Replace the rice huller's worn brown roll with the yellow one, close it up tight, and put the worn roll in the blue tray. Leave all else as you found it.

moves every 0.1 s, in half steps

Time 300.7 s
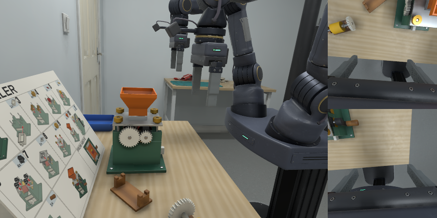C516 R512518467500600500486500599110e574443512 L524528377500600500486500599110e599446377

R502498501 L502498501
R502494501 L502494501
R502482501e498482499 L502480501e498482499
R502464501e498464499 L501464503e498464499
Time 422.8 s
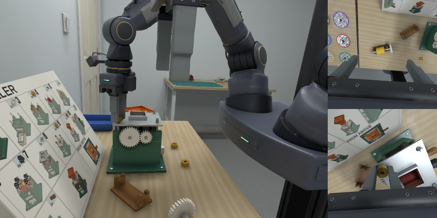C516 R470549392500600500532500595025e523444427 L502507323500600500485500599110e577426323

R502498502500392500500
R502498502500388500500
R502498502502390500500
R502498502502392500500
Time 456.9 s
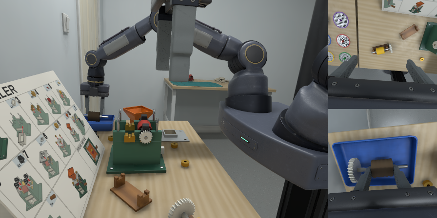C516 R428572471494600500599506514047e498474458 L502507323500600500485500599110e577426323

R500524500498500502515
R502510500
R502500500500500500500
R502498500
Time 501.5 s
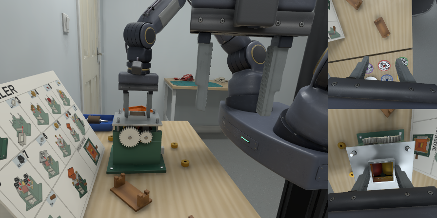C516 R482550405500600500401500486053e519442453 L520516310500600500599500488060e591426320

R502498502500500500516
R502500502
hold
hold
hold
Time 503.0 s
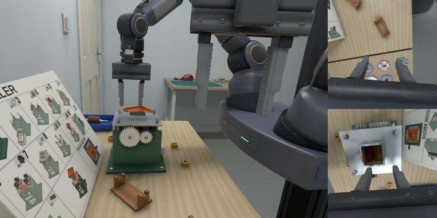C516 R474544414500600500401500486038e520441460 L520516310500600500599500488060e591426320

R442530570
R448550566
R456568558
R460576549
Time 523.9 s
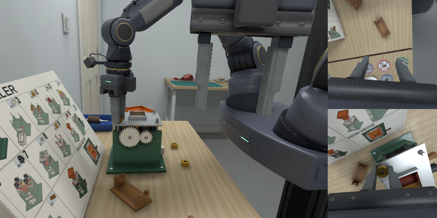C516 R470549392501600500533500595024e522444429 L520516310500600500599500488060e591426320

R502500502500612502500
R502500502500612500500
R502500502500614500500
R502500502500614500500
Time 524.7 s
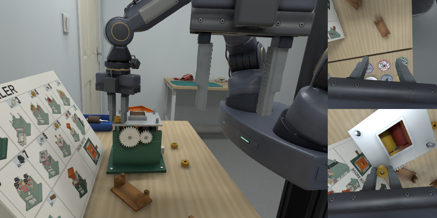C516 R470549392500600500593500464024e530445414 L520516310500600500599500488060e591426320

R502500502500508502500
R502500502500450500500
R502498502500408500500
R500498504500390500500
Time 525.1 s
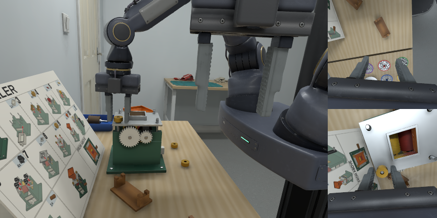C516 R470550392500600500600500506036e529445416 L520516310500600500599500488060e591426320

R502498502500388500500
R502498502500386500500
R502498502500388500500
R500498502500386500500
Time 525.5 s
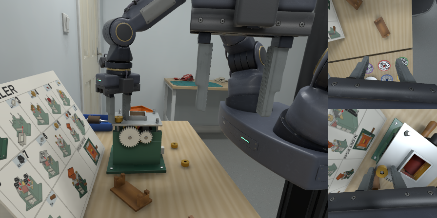C516 R471550392500600500562500578036e525444424 L520516310500600500599500488060e591426320

R500498502500386500500
R502498502500388500500
R502498502500388500500
R502500502500388500500
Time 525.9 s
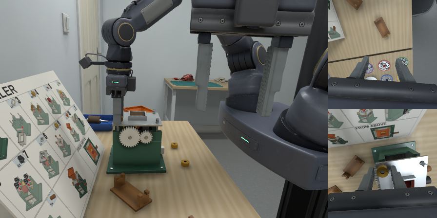C516 R470549392500600500484500599036e520445431 L520516310500600500599500488060e591426320

R502500502500390500500
R502498502500386500500
R500498502500386500500
R502500502500388500500
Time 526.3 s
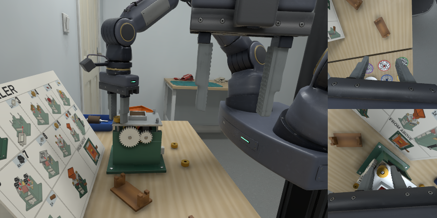C516 R470549392500600500416500554036e516447438 L520516310500600500599500488060e591426320

R502500502500388500500
R502498502500388500500
R502498502500386500500
R502500502500388500500
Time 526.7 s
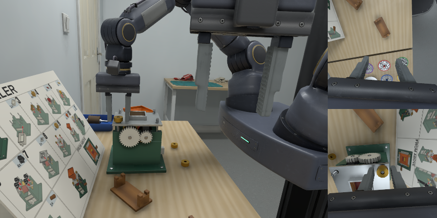C516 R471549392500600500404500473036e512450444 L520516310500600500599500488060e591426320

R502500502500388500500
R502498502500390500500
R500498500500396502500
R500498502500432502500
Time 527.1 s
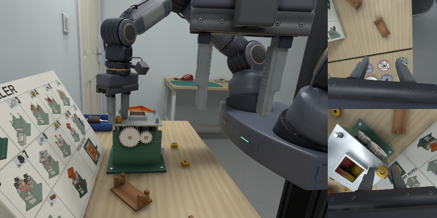C516 R470549392500600500444500417036e509453449 L520516310500600500599500488060e591426320

R502500502500476500500
hold
R502498500500500500500
R502498500500502500476
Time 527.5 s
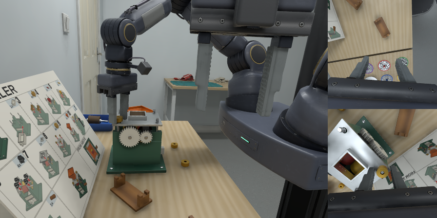C516 R470550392500600500453500412036e509454450 L520516310500600500599500488060e591426320

R502498502500508500500
R502500502500520500500
R502500502498554500500
R502498500498592500500
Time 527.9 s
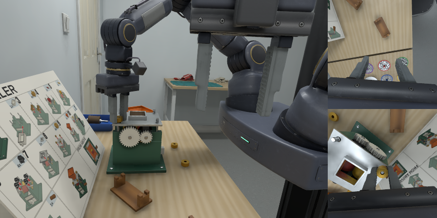C516 R470550392500600500437500423024e509453449 L520516310500600500599500488060e591426320

R502498502500610500500
R502498502500614500500
R502498502500614500500
R502498502500610500500
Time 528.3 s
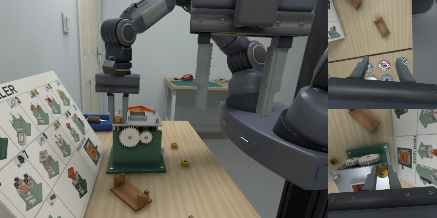C516 R470550392500600500400500494023e513449443 L520516310500600500599500488060e591426320

R502498502500612500500e513490478
R502498502500612500500
R502498502500612500500
R502498502500614500500
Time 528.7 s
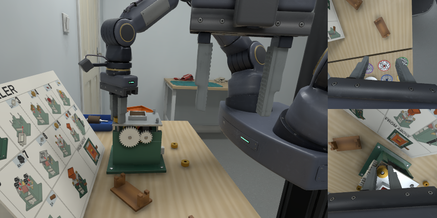C516 R470550392500600500436500577023e516447438 L520516310500600500599500488060e591426320

R502498502500614500500
R504498502500614500500
R504498502500612500500
R504498502500614500500
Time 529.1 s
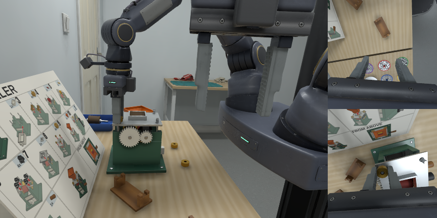C516 R470550392500600500514500599023e520445431 L520516310500600500599500488060e591426320

R504498502500612500500
R504498502500612500500
R504498502500614500500
R504498502500608500500
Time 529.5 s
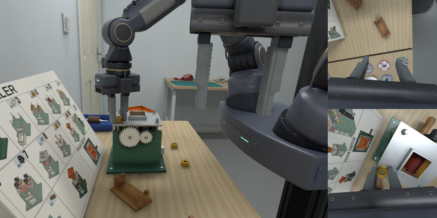C516 R470550392500600500576500565023e525444424 L520516310500600500599500488060e591426320

R502498502500586500500
R500498504500460500500
hold
hold
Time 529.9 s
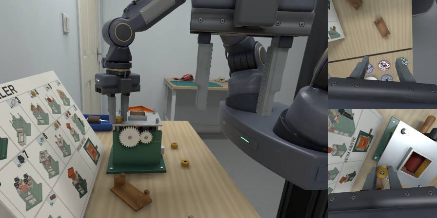C516 R470550392500600500576500565023e525444424 L520516310500600500599500488060e591426320

hold
hold
R502498502500516500500
R502498504500530500500
R502498502500500500500
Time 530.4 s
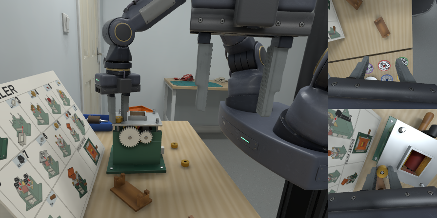C516 R470550392500600500582500557024e525444423 L520516310500600500599500488060e591426320

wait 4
R502498502500500500512
hold
hold
hold
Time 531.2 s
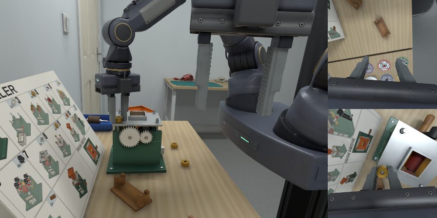C516 R470550392500600500578500562023e525444423 L520516310500600500599500488060e591426320

hold
hold
hold
R500492502500496500500
R502480502500490500500
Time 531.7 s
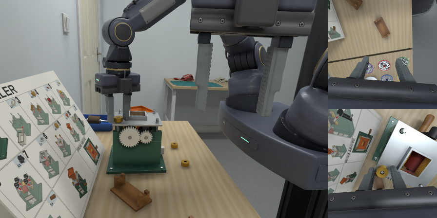C516 R470549392501600500578499563035e525444423 L520516310500600500599500488060e591426320

R502468504500484500500
R500462506498480500503
R499468518498478500500
R499486532500476500500
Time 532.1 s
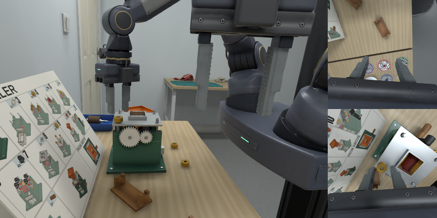C516 R470543393501600499568500573035e526441427 L520516310500600500599500488060e591426320

R498496546500472500500
R496502560500468500500
R493502570500464502500
R495504574500464500500
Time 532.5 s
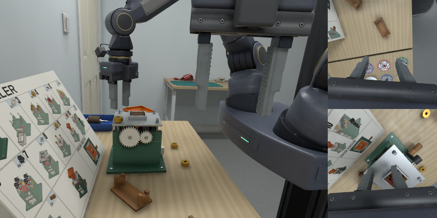C516 R469543405500600500549500587038e525439436 L520516310500600500599500488060e591426320

R495504572500464500500
R495504572500464500500
R495508570500462500500
R494514568500462500500
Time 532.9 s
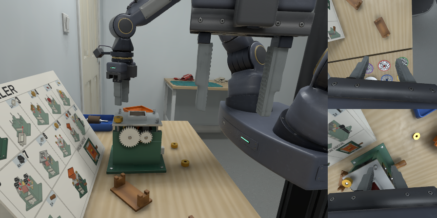C516 R468544420501600499523500597038e524438447 L520516310500600500599500488060e591426320

R494522564500464500500
R496528560500464500500
R498536554500464500500
R498542550500464502500
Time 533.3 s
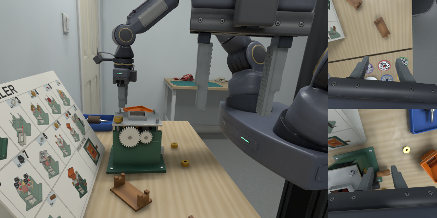C516 R466550433501600499496501600038e521440455 L520516310500600500599500488060e591426320

R498546548500464502500
R496550550502462500500
R496550550500462500500
R496548550500464500500
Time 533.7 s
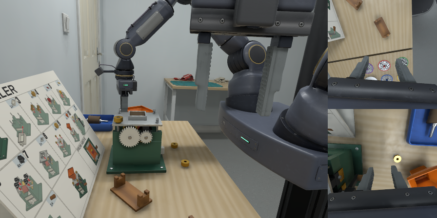C516 R465560442500600500472500596038e516445461 L520516310500600500599500488060e591426320

R498548548500464500500
R498546546500466502500
R497540540500470502500
R499526528500480500500
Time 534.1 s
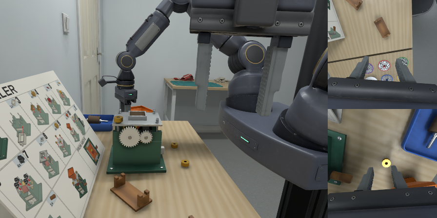C516 R464571453500600500446500584038e512452468 L520516310500600500599500488060e591426320

R501514516500488500500
hold
hold
hold
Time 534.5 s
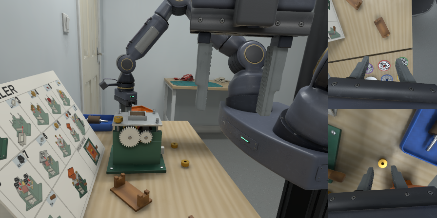C516 R464573455500600500442500581038e511453470 L520516310500600500599500488060e591426320

hold
hold
R500498500
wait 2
R502502500
R502512500
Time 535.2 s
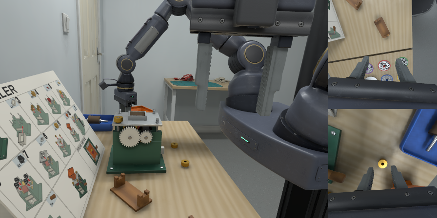C516 R464573455500600500442500581038e511453469 L520516310500600500599500488060e591426320

R502526500
R500538502
R502544502
R502540502
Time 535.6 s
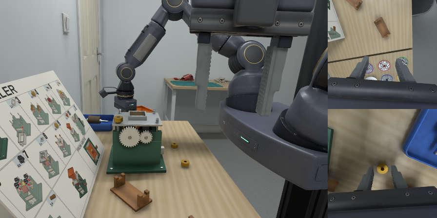C516 R464582455500600500442500582038e507458469 L520516310500600500599500488060e591426320

R502530500
R502516500
hold
hold
R500498500500500500474
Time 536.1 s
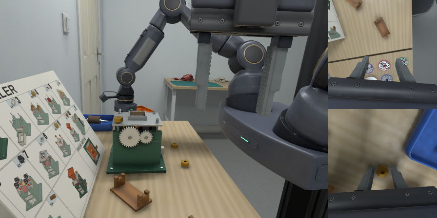C516 R464585455500600500442500582038e505461468 L520516310500600500599500488060e591426320

hold
R502500500
hold
hold
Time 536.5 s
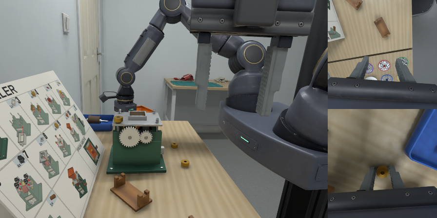C516 R464585455500600500442500582025e505461468 L520516310500600500599500488060e591426320

hold
hold
hold
R502490500500494500500
R502482500500486500500
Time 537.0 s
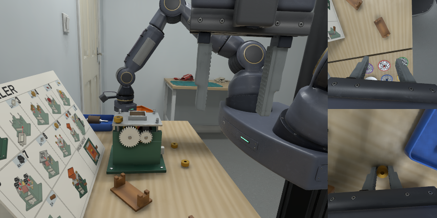C516 R464584455500600500441500581025e506461468 L520516310500600500599500488060e591426320

R502472500500476500500
R500464500500470500500
R500464500500470500500
R502470496500474500500
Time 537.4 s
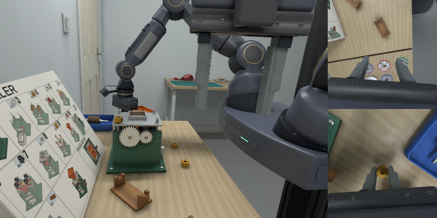C516 R464578455500600500426500567025e509457471 L520516310500600500599500488060e591426320

R504472492500480500500
R503474486500482500500
R501474482500476500500
R503476480500468500500
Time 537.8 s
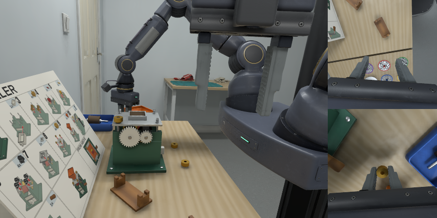C516 R464573452501600500416500554025e511454471 L520516310500600500599500488060e591426320

R503472478500464500500
R505470474500462500500
R503468472500464500500
R503468472500464500500
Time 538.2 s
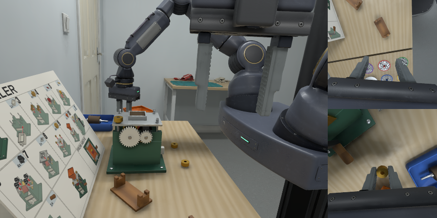C516 R465567447501600500404501530025e513451471 L520516310500600500599500488060e591426320

R503468472500464500500
R505468474500464500500
R505468472498464500500
R503468472498462500500
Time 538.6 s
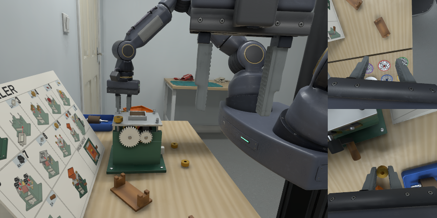C516 R465560440500600500400500503025e515449471 L520516310500600500599500488060e591426320

R503468472500462500500
R503468472500464500500
R505468474500464500500
R505468474500464502500
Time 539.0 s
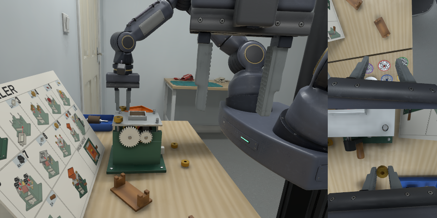C516 R466553435501600500403501475025e516447471 L520516310500600500599500488060e591426320

R503468472500464502500
R503470474500464500500
R503472474500462500500
R503478476500462500500
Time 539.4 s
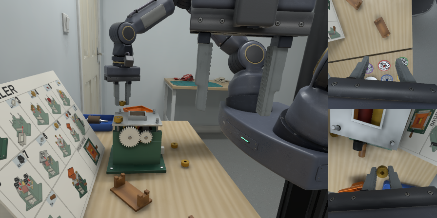C516 R466547428500600500414500449025e517446470 L520516310500600500599500488060e591426320

R505482470500464500500
R507482460500464500500
R506486458500464500500
R504490458500464500500
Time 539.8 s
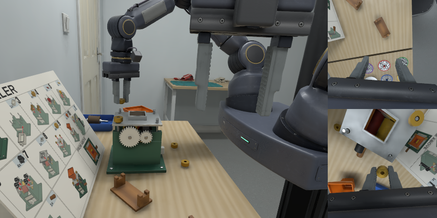C516 R467544421500600500431500428025e516447468 L520516310500600500599500488060e591426320

R503496466500468500500
R503498472498470500500
R503504482498476500500
R504508492500486500500
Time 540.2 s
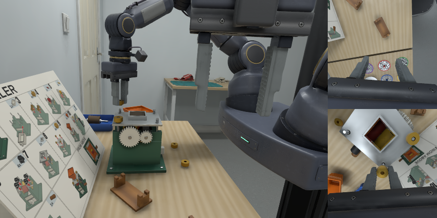C516 R467544414500600500448500414025e514449466 L520516310500600500599500488060e591426320

R502506498500494500500
hold
hold
hold
R502502500
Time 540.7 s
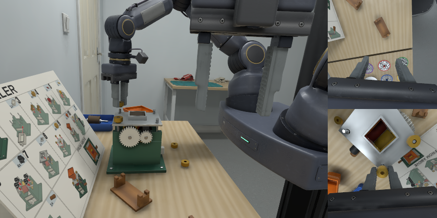C516 R467545414500600500451500413025e513449466 L520516310500600500599500488060e591426320

R502506500500498502500
R502508502
R502508502500500500500
R502508502
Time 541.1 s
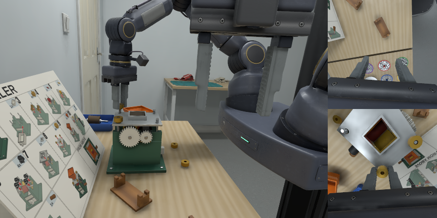C516 R467546414500600500451500413025e513450465 L520516310500600500599500488060e591426320

R502508502
R502508502
R502508500
R502506500
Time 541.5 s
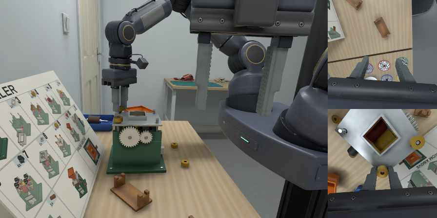C516 R467548414500600500451500413025e512451465 L520516310500600500599500488060e591426320

hold
hold
R500500500500544500500
R500500500500588500500
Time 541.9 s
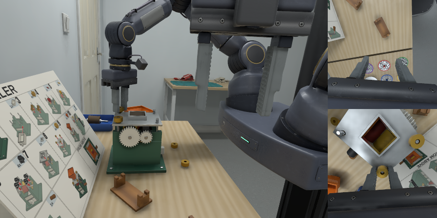C516 R467549414500600500441500420025e512450464 L520516310500600500599500488060e591426320

R500500502500606500500
R502500502500608500500
R502500502500610500500
R502500502500610500500
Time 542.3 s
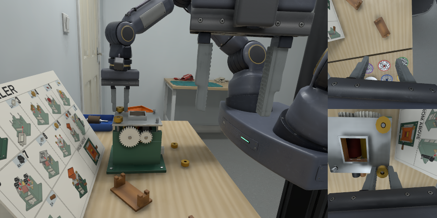C516 R467549414500600500401500485025e515447459 L520516310500600500599500488060e591426320

R502500502500608500500
R502500502500608500500
R502500502500606500500
R502500502500610500500
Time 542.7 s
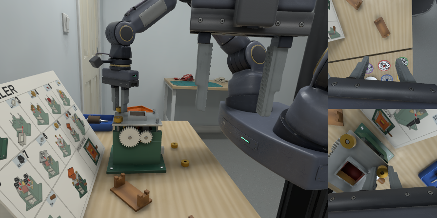C516 R467549414500600500421500561025e517444453 L520516310500600500599500488060e591426320

R502500502500608500500
R502500502500606500500
R502500500500606500500
R502500500500608500500
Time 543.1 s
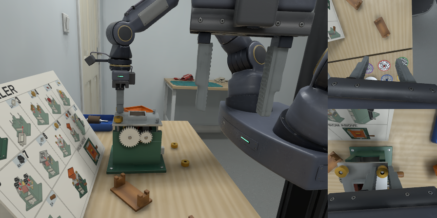C516 R467549414500600500488500599025e520442446 L520516310500600500599500488060e591426320

R502500500500608500500e509496472
R502500500500608500500
R502500500500610500500
R502500500500608500500
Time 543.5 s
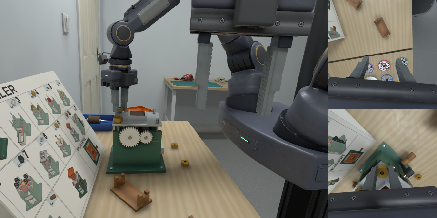C516 R467549414500600500564500577025e522441439 L520516310500600500599500488060e591426320

R502500500500606500500
R502500500500608500500
R502500500500608500500
R502500500500608500500
